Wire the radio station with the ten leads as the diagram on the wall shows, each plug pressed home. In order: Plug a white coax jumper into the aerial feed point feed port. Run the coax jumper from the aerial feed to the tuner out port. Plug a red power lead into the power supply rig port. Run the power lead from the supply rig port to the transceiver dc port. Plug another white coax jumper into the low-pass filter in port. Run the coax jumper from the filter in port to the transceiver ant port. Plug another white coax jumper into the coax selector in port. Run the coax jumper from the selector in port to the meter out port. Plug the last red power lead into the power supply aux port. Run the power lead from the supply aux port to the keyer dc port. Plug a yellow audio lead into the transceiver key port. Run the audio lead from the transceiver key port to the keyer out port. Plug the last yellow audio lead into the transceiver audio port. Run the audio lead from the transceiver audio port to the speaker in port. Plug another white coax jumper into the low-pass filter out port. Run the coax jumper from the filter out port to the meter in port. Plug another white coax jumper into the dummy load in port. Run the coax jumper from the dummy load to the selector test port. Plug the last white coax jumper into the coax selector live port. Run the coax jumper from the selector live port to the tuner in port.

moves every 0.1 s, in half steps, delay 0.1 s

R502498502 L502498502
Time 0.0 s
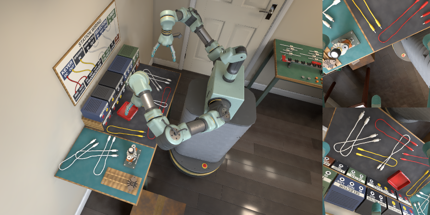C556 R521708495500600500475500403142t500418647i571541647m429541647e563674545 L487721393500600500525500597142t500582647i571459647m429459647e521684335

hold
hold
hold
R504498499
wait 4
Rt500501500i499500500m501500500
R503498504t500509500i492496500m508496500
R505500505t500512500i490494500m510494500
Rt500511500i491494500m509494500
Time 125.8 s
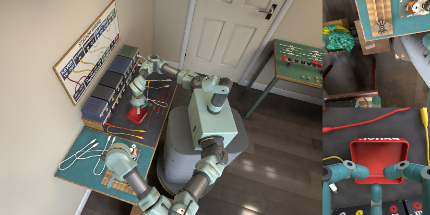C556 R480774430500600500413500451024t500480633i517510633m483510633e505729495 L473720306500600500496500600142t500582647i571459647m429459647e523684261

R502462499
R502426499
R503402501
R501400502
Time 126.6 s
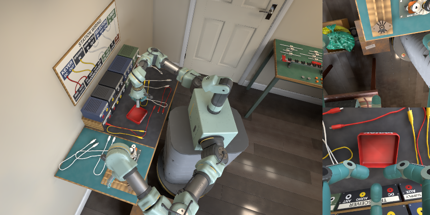C556 R480755430500600500413500451024t500480633i517510633m483510633e504713494 L473720306500600500496500600142t500582647i571459647m429459647e522684261

hold
hold
B500500499
B499496490
B497490473
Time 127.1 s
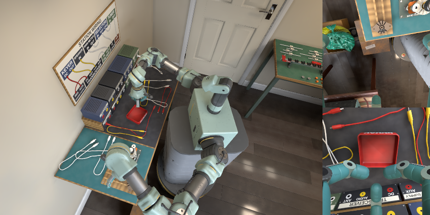C556 R481754431500600500413500452024t500480633i517510633m483510633e505713495 L473721307500600500497500600142t500582647i571459647m429459647e521684262

R503498505 B495483455
B494478443
B494476437
B494476437
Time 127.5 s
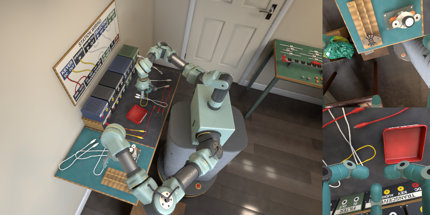C556 R494755460500600500405500468024t500480633i517510633m483510633e526713515 L464720339500600500515500599142t500582647i571459647m429459647e506683282

B494479444
B495484458
B497492476
hold
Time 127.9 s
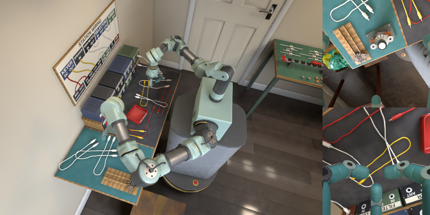C556 R505755475500600499402500478024t500480633i517510633m483510633e545713528 L463720358500600500525500597142t500582647i571459647m429459647e496683299

hold
hold
hold
hold
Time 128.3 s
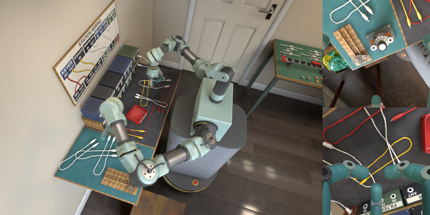C556 R504755473500600500402500478024t500480633i517510633m483510633e545713528 L462721356500600500525500597142t500582647i571459647m429459647e496684299

hold
hold
hold
hold
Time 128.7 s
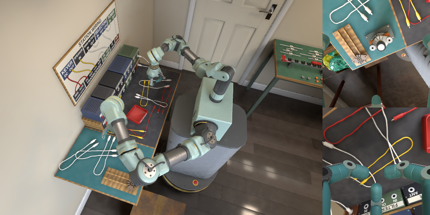C556 R504754474500600500402500478024t500480633i517510633m483510633e545713528 L462720357500600500525500597142t500582647i571459647m429459647e496684299

R502500496500488500500
R502502493500472500500
R503506489500446500500
R503508483500424500500
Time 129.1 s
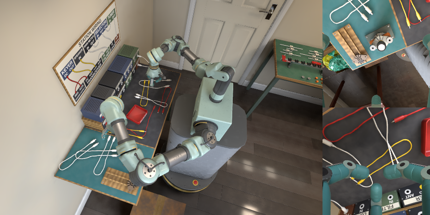C556 R504755473500600500407500464024t500480633i517510633m483510633e544714528 L462720357500600500525500597142t500582647i571459647m429459647e496684299

R504512477500410500500e481520488
R502512476500402500500e481514488
R502512476500400500500e481514485
R502512476500398500500e479518484
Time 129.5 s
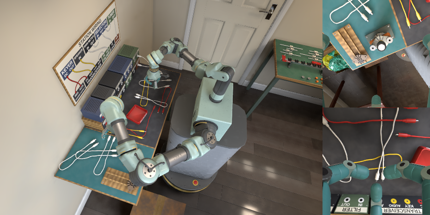C556 R504758468500600500446500416024t500480633i517510633m483510633e541717526 L462720357500600500525500597142t500582647i571459647m429459647e496684299

R502512476500398500500e481516488
R502514476500398500500e482518487
R504516477500398500500e483520488
R502510476499398501500e482518484
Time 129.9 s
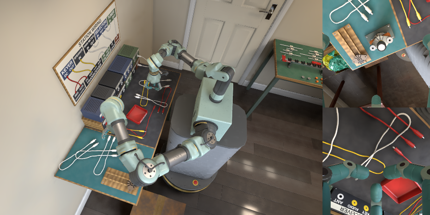C556 R504760465500600500496500400024t500480633i517510633m483510633e538719523 L462720357500600500525500597142t500582647i571459647m429459647e496684299

R504512477499398501500e485522487
R502510476500398500500e481518482
R504514477500398500500e484516485
R502514476500398500500e484514485
